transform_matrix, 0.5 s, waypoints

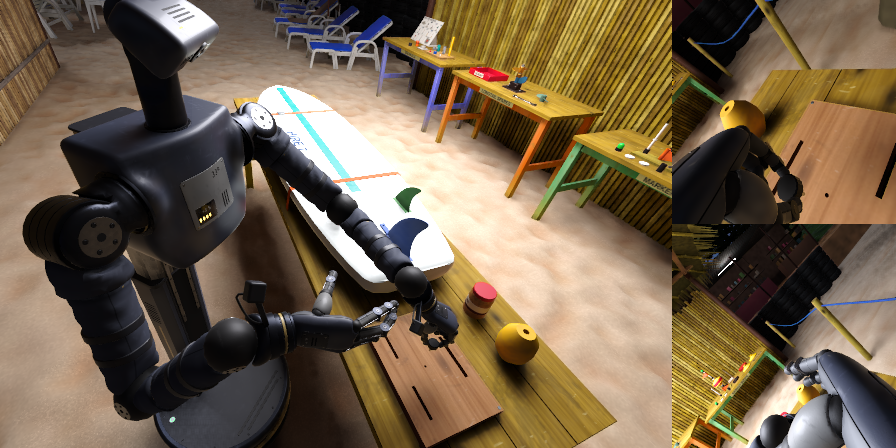R 489 -70 453, 15 98 -10, 99 -15 -1, 96, tips 15 -12 123, 21 106 124, 4 106 125, -13 107 122, -28 104 102. L 669 120 136, 1 0 -100, -97 -24 -1, 12, tips 15 -28 124, 15 -66 125, 7 -45 63, -10 -41 57, -22 -42 51. Base. Camera 555 -428 895, -25 73 -64, 91 40 9
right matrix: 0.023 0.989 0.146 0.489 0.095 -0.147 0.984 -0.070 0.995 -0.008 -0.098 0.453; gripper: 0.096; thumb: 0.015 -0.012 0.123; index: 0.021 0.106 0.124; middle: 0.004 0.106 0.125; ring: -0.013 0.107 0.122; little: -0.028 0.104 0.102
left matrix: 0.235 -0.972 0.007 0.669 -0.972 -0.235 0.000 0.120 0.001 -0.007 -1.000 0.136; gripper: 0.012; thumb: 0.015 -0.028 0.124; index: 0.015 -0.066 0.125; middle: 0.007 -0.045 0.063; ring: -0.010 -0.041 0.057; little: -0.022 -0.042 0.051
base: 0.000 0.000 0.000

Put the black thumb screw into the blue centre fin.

right matrix: 0.022 0.989 0.146 0.488 0.096 -0.148 0.984 -0.069 0.995 -0.008 -0.098 0.453
left matrix: 0.333 -0.943 0.001 0.604 -0.943 -0.333 -0.001 0.189 0.001 -0.001 -1.000 0.210; gripper: 0.000; thumb: 0.016 -0.041 0.120; index: 0.017 -0.053 0.121; ring: -0.010 -0.042 0.056; little: -0.021 -0.041 0.052
